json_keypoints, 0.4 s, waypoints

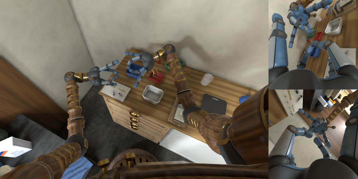R 670 -105 228, -2 93 -37, 0 37 93, 12, tips 0 -16 163, 143 0 160, 0 15 163, -146 0 157. L 669 -17 196, 1 -99 -17, -100 -1 -1, 6, tips 0 13 178, 126 0 173, 0 -13 178, -115 0 177. Base. Head -13 58. Camera 104 -16 910, 51 -11 -85, -22 -98 0
{"right": {"points": [672.1, -216.8, 273.1, 670.2, -111.5, 213.3, 670.2, -99.5, 243.1], "thumb": [0.0, -16.2, 163.1], "index": [143.1, 0.0, 160.1], "middle": [-0.1, 15.4, 163.1], "ring": [-145.8, 0.0, 157.4]}, "left": {"points": [668.5, 100.9, 215.9, 656.3, -17.4, 195.4, 682.6, -17.3, 195.7], "thumb": [0.0, 13.1, 178.3], "index": [126.1, 0.0, 173.0], "middle": [0.3, -12.8, 178.2], "ring": [-115.3, 0.0, 176.6]}, "base": [0.0, 0.0, 0.000], "head": [-0.222, 1.020]}

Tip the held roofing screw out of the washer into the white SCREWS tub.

{"right": {"points": [672.7, -212.0, 271.4, 670.8, -107.0, 211.0, 670.8, -94.5, 242.0], "thumb": [0.0, -17.2, 163.1], "index": [146.7, 0.0, 156.8], "middle": [0.0, 17.0, 163.1]}, "left": {"points": [669.0, 102.1, 216.1, 660.0, -16.2, 195.6, 680.0, -16.1, 195.8], "thumb": [0.0, 0.6, 171.0], "index": [128.9, 0.0, 171.0], "middle": [0.3, 4.2, 168.1], "ring": [-115.4, 0.0, 176.6]}, "head": [-0.221, 1.020]}
